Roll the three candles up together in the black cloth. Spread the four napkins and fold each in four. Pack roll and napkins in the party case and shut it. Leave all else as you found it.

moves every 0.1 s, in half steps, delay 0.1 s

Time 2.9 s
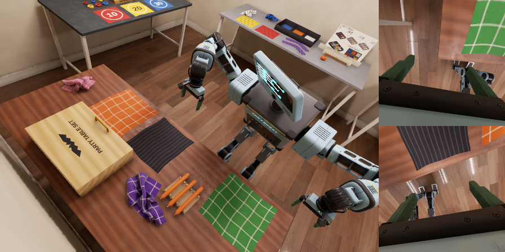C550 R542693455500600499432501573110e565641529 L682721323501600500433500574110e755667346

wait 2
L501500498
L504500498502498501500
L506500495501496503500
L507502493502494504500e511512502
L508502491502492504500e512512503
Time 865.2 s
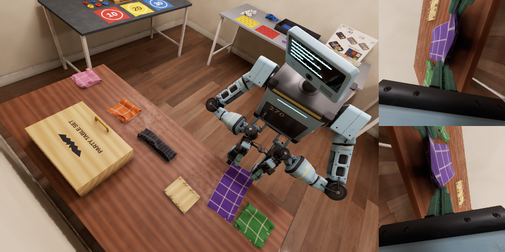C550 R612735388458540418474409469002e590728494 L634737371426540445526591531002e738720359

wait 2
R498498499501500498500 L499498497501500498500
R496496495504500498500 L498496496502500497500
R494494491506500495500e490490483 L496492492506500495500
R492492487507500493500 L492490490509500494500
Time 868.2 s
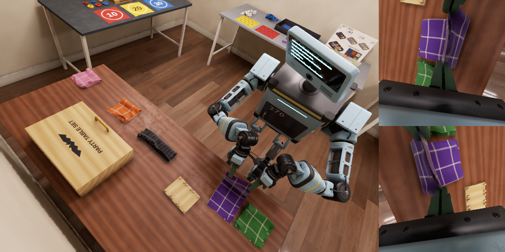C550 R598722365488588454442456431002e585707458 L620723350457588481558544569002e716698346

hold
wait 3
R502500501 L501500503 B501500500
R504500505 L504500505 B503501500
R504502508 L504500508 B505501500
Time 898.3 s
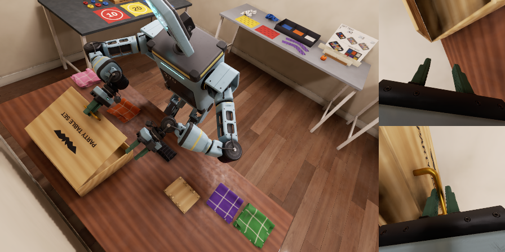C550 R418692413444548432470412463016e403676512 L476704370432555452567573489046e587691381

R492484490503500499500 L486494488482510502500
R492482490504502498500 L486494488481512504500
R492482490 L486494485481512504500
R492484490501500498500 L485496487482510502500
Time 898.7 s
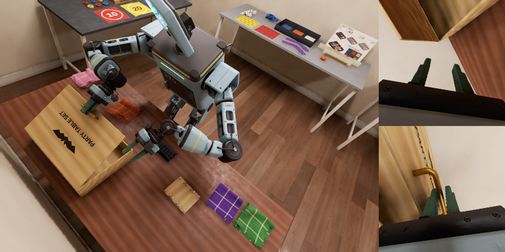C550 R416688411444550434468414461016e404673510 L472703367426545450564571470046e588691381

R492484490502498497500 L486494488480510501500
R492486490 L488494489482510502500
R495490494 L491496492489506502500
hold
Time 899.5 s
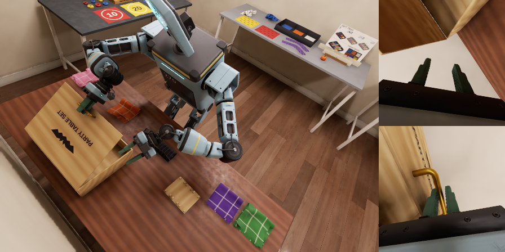C550 R415684409445553435467415459016e404671508 L468701364421536450559566453046e588692381

R491484489 L486494488480512501500
R491484489501500498500 L486494488482510502500
R491484489504500498500 L485494487481510504500
R491484489504500498500 L485496487481512504500
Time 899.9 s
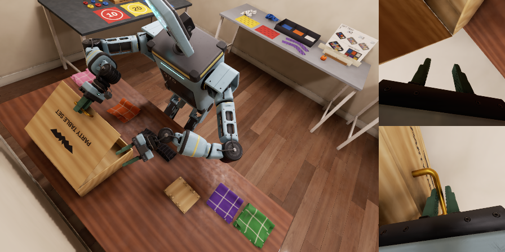C550 R413681406446555436465416458016e404668507 L465700361416527452554558439046e588692381

R491486489 L486494488479512503500
R491486489501500498500 L487494487480510501500
R491486489502500497500 L485494487482510502500
R489486488 L485494487481512504500
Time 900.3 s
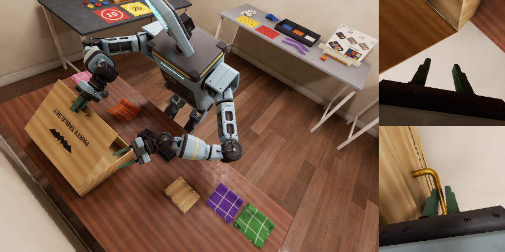C550 R411678404447557437464418457016e405667505 L462699359413520455548550428046e588692381

R489486488503500499500 L486494488479512503500
R491486489504500498500 L486494488482510502500
R489486488 L485494487482510502500
R489486488501500498500 L486494488481510504500
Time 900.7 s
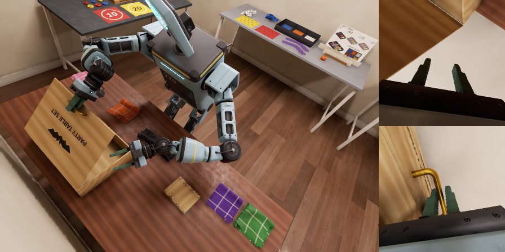C550 R408675401448559438462419455015e406664503 L459698356408512461540538417046e586692381

R489488488504500498500 L486492488479512503500
R489488488 L485494487480512501500
R489488488501500498500 L486494485482510502500
R489488488502500497500 L486494488482510502500
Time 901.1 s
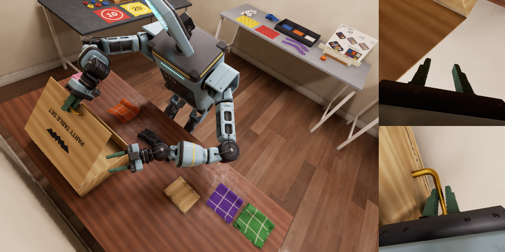C550 R406672398449561439461421453015e407662501 L455696353405505468532526409046e584693381

R489488488 L486494488479510503500
R487488487503500499500 L485494487481512504500
R490490486504500498500 L486496488482512502500
R489490488504500498500 L486494488482510502500
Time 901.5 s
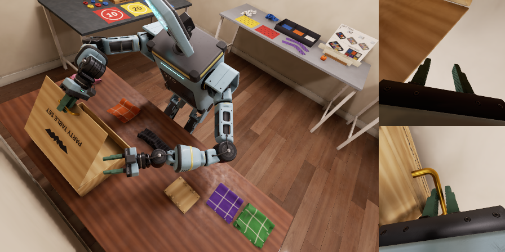C550 R404670396450564441459423451015e409660498 L452695350403499476524512404046e581694381

R489490488504500498500 L485492487479510503500
R487490487503500495500 L485494487479510503500
R487490487503500495500 L486494488481510504500
R488490485505500496500 L486496488482512502500
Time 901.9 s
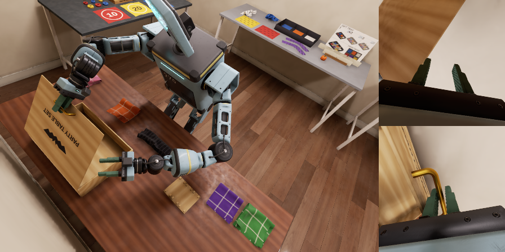C550 R401668393452567443457426449015e411658495 L449694348401494484516498401046e576697382

R487490487505500496500 L486494488482512502500
R489490488505500496500 L486492485481510504500
R491492489505500496500 L486496488482508502500
R491492489504500498500 L490496490484508502500
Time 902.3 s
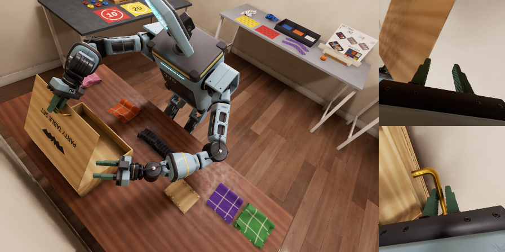C550 R399667390454570445455429446015e413656492 L446693345401491492509486401046e571697383

R493494493 L493496493490506500500
R496496495501500498500 L495498497494504501500
R498498499
hold
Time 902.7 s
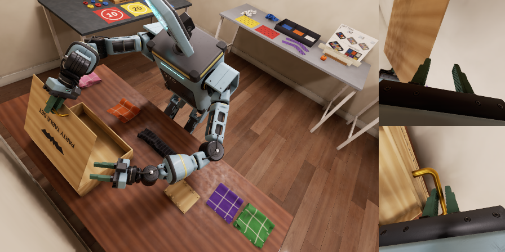C550 R398666389456572447454431445015e415654490 L445692344401490497505479402046e567697383

hold
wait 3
L499500502
L495498504
L492500504
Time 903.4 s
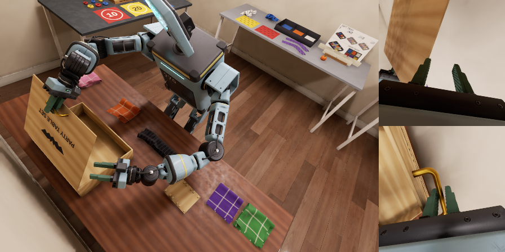C550 R398666389456572447454431445015e415654490 L445692344401490497505479402046e567697383

L491500506
L493500507
L493498507
L491500506
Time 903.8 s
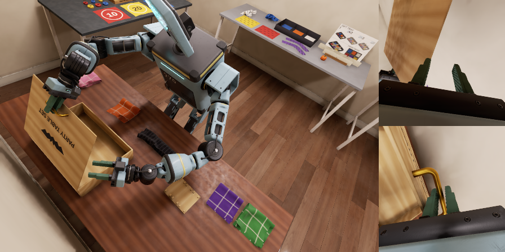C550 R398666389456572447454431445015e415654490 L443692346401490497505479402046e566697383

L490500508
L491500506
L491500506
L491500506
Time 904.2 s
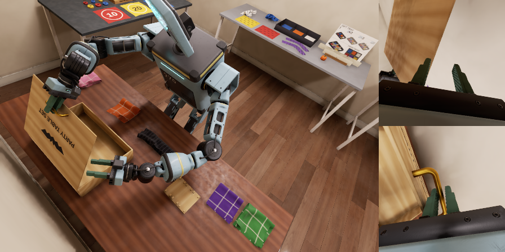C550 R398666389456572447454431445015e415654490 L441692347401490497505479402046e565697383

L491500506
L493500507
L493500507
L490500508
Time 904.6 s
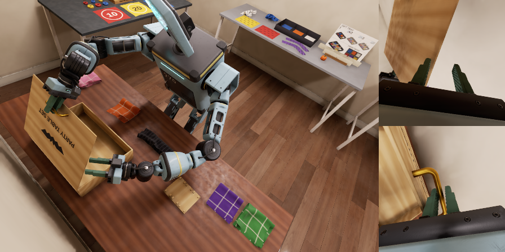C550 R398666389456572447454431445015e415654490 L439692348401490497505479402046e563697384

L490500508498500499500
L491500506
L491498506
L491500506
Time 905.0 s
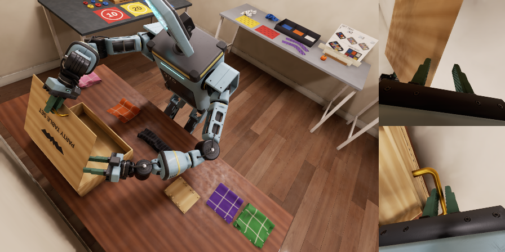C550 R398666389456572447454431445015e415654490 L437692350400491497505478403046e562697384

L493500507
L493500507
L493500507
L491500506
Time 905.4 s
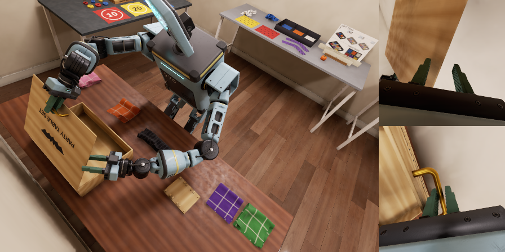C550 R398666389456572447454431445015e415654490 L435692351400491497505478403046e561697384

L490500508
L492500509
L493500507
L493500507
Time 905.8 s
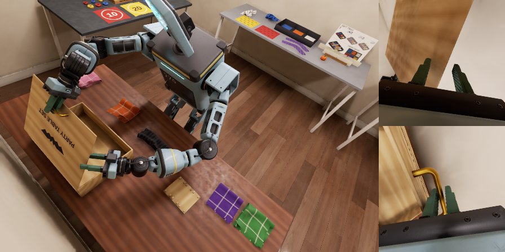C550 R398666389456572447454431445015e415654490 L434692353400491497505478403046e559698385

L491500506
L491500506
L494500505
L494500505
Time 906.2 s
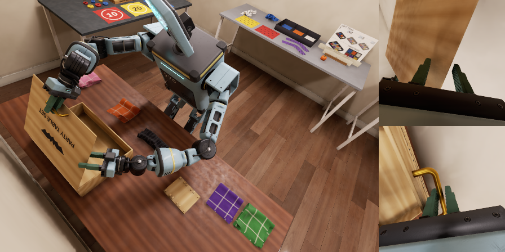C550 R398666389456572447454431445015e415654490 L432692354400491497505478403046e558698385

L495500504
L496500502
hold
hold
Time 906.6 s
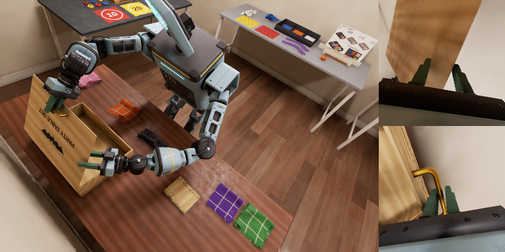C550 R398666389456572447454431445015e415654490 L431692355400491497505478403046e557698385

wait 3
L498500499
L497498498
L497498498
L498498496503500499500
hold
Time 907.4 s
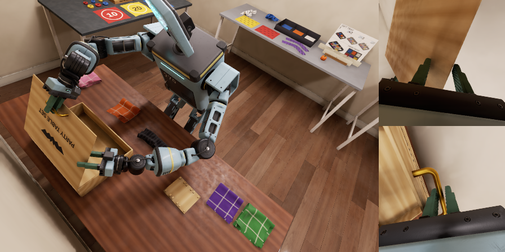C550 R398666389456572447454431445015e415654490 L430692355400491497505478403046e557697385

L498498496
hold
hold
hold
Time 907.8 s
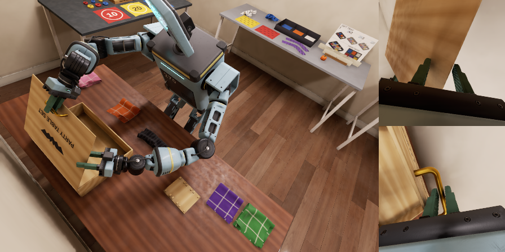C550 R398666389456572447454431445015e415654490 L430691354400491497505479402046e556697385

R500500500
R502498501
R504494505
R505492506 L499500497500498500500
R507490507
R509488508 L498498499
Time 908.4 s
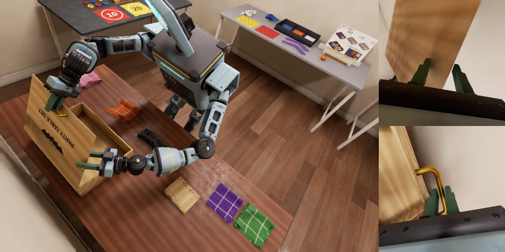C550 R399664390455572447454431445015e414654490 L430691354400491497505479402047e556697385

R508486510
R508488510
R508488510e497486505
R508488510
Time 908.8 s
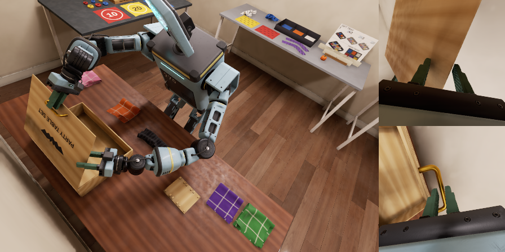C550 R401661392456572447454431445015e414652492 L430691354400491497505479402046e556697385

R506488509
R505490506
R505494503
R503496502
